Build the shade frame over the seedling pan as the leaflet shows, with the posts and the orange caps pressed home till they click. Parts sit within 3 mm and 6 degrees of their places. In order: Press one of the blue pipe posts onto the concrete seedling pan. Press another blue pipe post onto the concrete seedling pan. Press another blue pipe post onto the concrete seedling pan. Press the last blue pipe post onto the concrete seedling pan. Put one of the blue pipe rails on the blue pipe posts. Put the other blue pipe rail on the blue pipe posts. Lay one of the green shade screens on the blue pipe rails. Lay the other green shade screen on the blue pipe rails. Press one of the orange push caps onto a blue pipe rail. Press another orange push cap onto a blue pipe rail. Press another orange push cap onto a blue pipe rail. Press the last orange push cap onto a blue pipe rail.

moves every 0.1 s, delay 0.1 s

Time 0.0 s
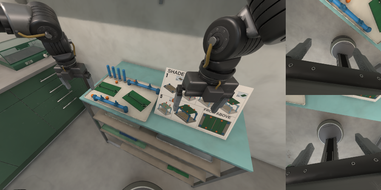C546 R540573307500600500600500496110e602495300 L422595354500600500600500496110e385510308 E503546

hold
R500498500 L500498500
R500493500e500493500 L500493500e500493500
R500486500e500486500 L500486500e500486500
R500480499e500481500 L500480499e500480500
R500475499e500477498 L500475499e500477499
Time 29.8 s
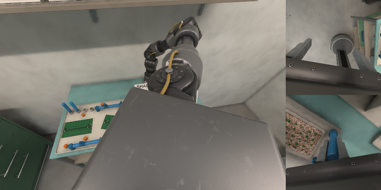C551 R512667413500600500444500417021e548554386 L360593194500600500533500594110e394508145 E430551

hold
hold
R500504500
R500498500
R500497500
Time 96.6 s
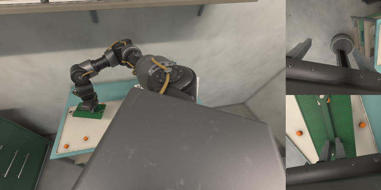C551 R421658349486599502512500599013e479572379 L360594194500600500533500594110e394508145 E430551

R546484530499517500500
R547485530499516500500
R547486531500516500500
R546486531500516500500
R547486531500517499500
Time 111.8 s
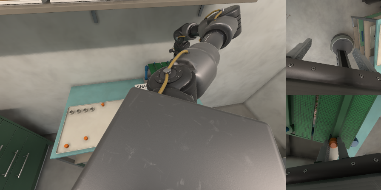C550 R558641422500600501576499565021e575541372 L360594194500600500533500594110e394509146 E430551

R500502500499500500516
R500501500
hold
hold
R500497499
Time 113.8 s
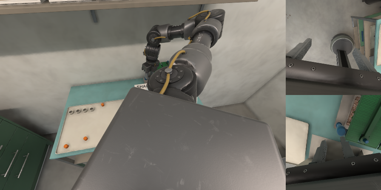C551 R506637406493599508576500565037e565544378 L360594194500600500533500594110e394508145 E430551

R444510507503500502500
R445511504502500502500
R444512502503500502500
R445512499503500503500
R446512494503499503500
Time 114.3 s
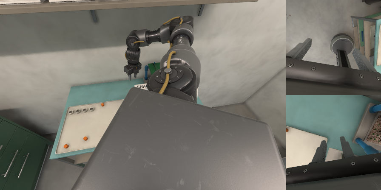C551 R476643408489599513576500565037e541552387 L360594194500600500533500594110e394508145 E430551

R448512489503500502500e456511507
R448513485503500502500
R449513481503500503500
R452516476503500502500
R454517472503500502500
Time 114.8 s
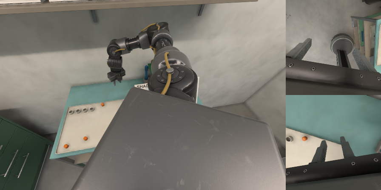C551 R448651400484597518576500565037e518559390 L360594194500600500533500594110e394508145 E430551

R456517470503500503500
R459520468503500503500
R462523467502500502500
R468527469502500502500
R474530473e469519486
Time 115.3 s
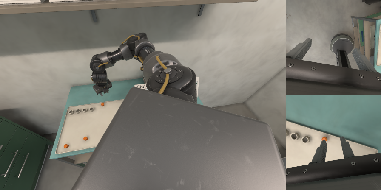C551 R426662383481596522576500565037e495569386 L360594194500600500533500594110e394508145 E430551

R484529481501499501500
R492523491
R499514496
hold
hold
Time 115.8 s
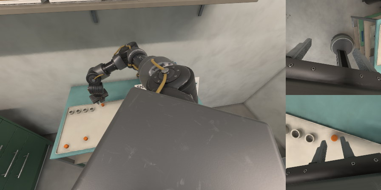C551 R420674376480595523576500566037e485578380 L360594194500600500533500594110e394509145 E430551

hold
R500509500
R500518501
R500522501
R500521501
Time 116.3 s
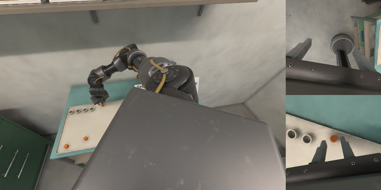C551 R420679377480595523576500566037e484580379 L360594194500600500533500594110e394509145 E430551

R500518500
R500514500
R500508499
hold
hold
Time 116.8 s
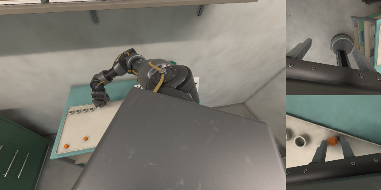C551 R420686377480595523575500566037e483585377 L360594194500600500533500594110e394509145 E430551

R500500500500500500464
hold
hold
hold
hold
hold
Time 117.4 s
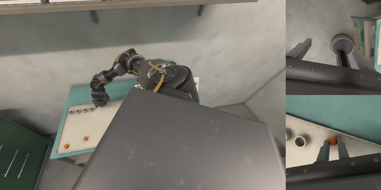C551 R420686377480595523575500566021e483585377 L360594194500600500533500594110e394509145 E430551

R500498500
R501488500e500491504
R501475501500501500500
R502461502500502500500
R504453503500503500500
R508448505500504500500
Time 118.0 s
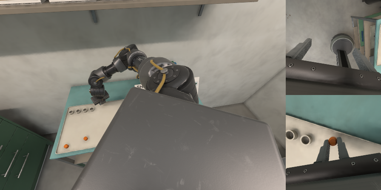C551 R420676377480595524576500565021e485579380 L360594194500600500533500594110e394508145 E430551

R512448508500504499500e512470512
R519451513500505499500
R525456518500505499500
R533466524500505500500
R540477529500505500500
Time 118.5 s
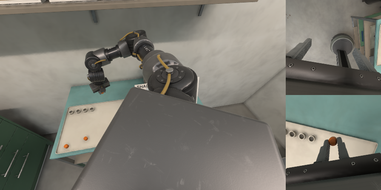C551 R428650383481595525581500559021e495565387 L360594194500600500533500594110e394508145 E430551

R543488533499505499500
R543497535499506499500
R541502537500506500500
R538503538501505500500
R539501537500505500500
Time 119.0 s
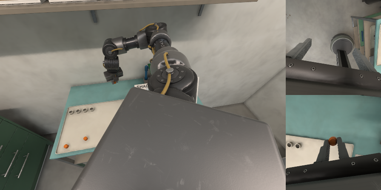C551 R450644400485595526587500550021e517559390 L360594194500600500533500594110e393508145 E430551

R542498536500505500500
R544495533500505501500
R547493530500505500500
R548492527501505500500
R548491526501505500500
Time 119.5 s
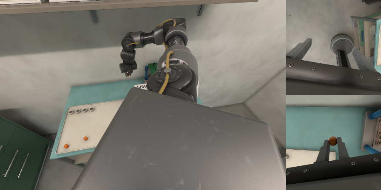C551 R472643419487595528591500542021e537554388 L360594194500600500533500594110e394508145 E430551

R548491525500505500500
R548491524500505500500
R549491524500505500500e528492490
R550491523500505500500e526494489
R549491522500505500500e523494489
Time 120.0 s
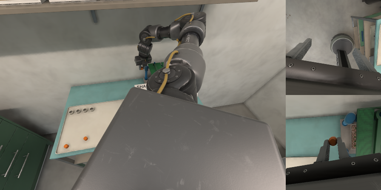C551 R498638433489595529594500533021e553548383 L360594194500600500533500594110e394508145 E430551

R550491522500505499500
R550491523500505500500
R549491523500505500500
R550492522501505500500
R550492522501505499500
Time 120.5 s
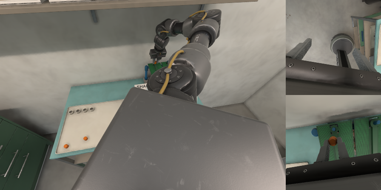C551 R525633446492595529597501525021e563545378 L360594194500600500533500594110e394508145 E430551

R547493520500504500500
R541495518500503500500
R531499514
R520501509
R510501504
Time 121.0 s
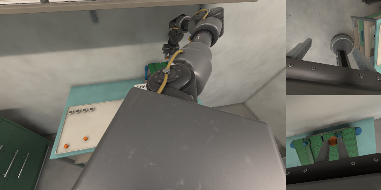C551 R547631456494595530598501519021e564543378 L360594194500600500533500594110e393508145 E430551

hold
hold
hold
R501506500
R501512500
R500513500
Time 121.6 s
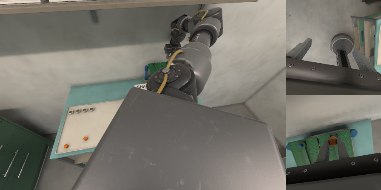C551 R550632457494595530598500519021e563544378 L360594194500600500533500594110e394508145 E430551

R500512500
R500512500
R500512500
R500511500
R500510501
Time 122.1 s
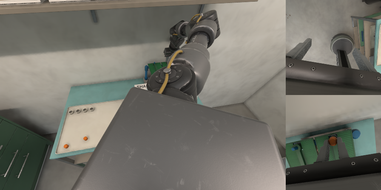C551 R550639457494595530598500519021e562547379 L360594194500600500533500594110e394508145 E430551

R500508500
hold
hold
hold
R500508501
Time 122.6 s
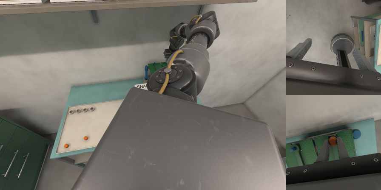C550 R551640458494595532598500518021e562547380 L360594194500600500533500594110e394508146 E430551

hold
R500507501
R500504501
R500502500498500499515
R500501500
hold
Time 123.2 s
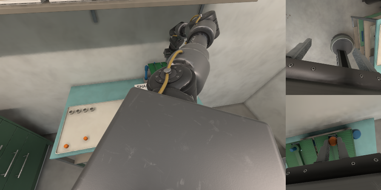C551 R550640457494595531598500518021e561547379 L360594194500600500533500594110e394508145 E430551

hold
R500498499
R500490499
R500483498
R495485493
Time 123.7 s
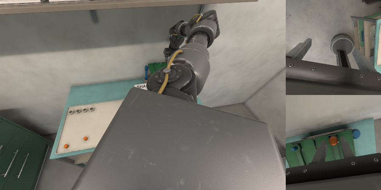C551 R550637457495595530598500519036e562546379 L360594194500600500533500594110e394508145 E430551

R488490485500499500500
R479495475500497500500e519495488
R472497466500495501500e521495486
R466499460500492501500e518494487
R463499458500489500500e516496488
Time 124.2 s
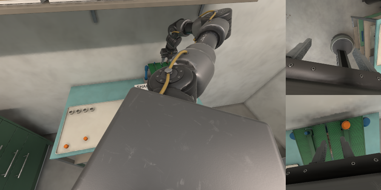C551 R541634445493595530597500524036e570543374 L360594194500600500533500594110e394508145 E430551

R461500458499488500500
R460501458499488500500
R460503459499488500500
R459502460499488501500
R458502461499488501500
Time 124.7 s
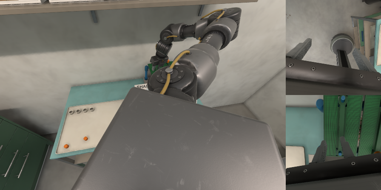C551 R520634423487595528590500544036e574542371 L360594194500600500533500594110e394509145 E430551

R457502461500488500500
R457502463500488500500e484508512
R455501464499488500500e480509514
R454502465499488500500e474510517
R454503465500488500500e469510518
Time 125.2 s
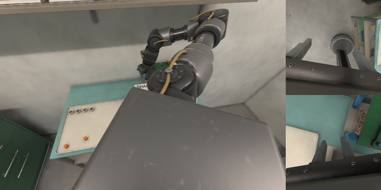C551 R497635402481595524578500563036e567543376 L360594194500600500533500594110e394508145 E430551

R454503466500488500500e465513519
R454504465499488500500
R454504466500488500500
R455506465500488500500
R455507465500488500500
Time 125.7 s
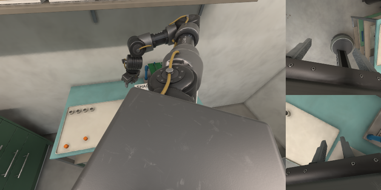C551 R472637383476595520562499579036e547551386 L360594194500600500533500594110e394508145 E430551

R456508465500488500500
R458509464500488500500
R458510462499488500500
R459512461499488500500
R461513461500488500500e445514496
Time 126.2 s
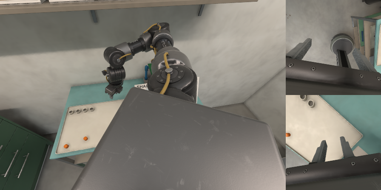C551 R449642364472595513543500590036e518560390 L360594194500600500533500594110e394508145 E430551

R463514460500488501500
R464515460500489501500
R465516459500489500500
R465517458500488500500
R467519458500488500500
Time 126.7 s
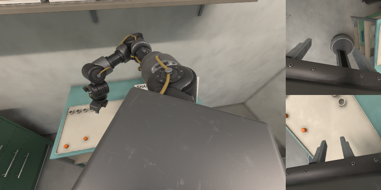C551 R429650342470595507522500597036e489569384 L360594194500600500533500594110e394508145 E430551

R468520459500489500500e458519476
R469522460500492500500e459517474
R470524461500495501500
R473528463
R477529468
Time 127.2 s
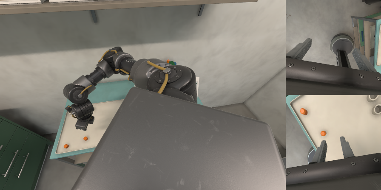C551 R413662320469595502507500600036e467579371 L360594194500600500533500594110e394508145 E430551

R484527478
R491522488
R498513496
R500504500
hold
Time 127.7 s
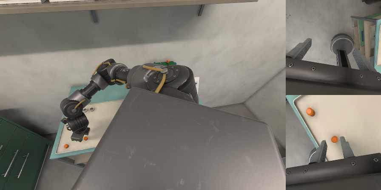C551 R407674311469595502507500600036e460589360 L360594194500600500533500594110e394508145 E430551

hold
R500509500
R500518500
R500522500e502509496
R500521501
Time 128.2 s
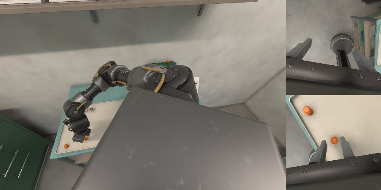C551 R407678312469595502507500600036e461591360 L360594194500600500533500594110e394508145 E430551

R500519500
R501515500
hold
R500502500
hold
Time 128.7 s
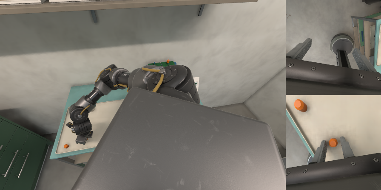C551 R407686312469595502507500600036e462595358 L360594194500600500533500594110e394508145 E430551

R500500500500500500464
hold
hold
hold
R500498500
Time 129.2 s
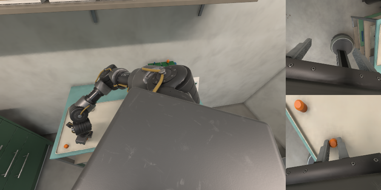C551 R407686312469595502507500600021e462595358 L360594194500600500533500594110e394508145 E430551

R500487500
R501474502500501500500
R504462506500503500500
R508454511500506500500e497473513
R513452520500509499500e502469519
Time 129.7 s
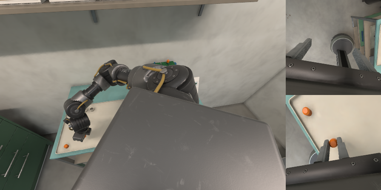C551 R408674313468595503510500599021e461591361 L360594194500600500533500594110e394508145 E430551

R518455528500510499500e507463523
R524463536500511499500e515462526
R528470540500511499500e522462527
R532477542500511499500e531466529
R534481544500511500500e540474527
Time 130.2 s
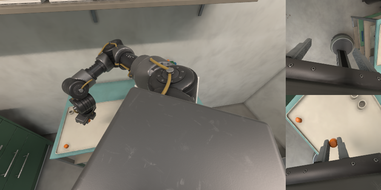C551 R419653330470595509529500596021e467572373 L360594194500600500533500594110e394508145 E430551

R536485544500511500500
R537487544500511499500
R537488542500510499500
R539489541500510500500
R540490540500511500500
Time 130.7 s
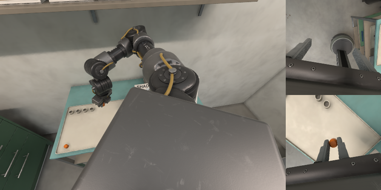C551 R438645354472595514547501588021e493562386 L360594194500600500533500594110e394508145 E430551

R542490539500511500500
R542490538500511500500
R543491537501511500500
R543492537500511499500
R543492538500510499500
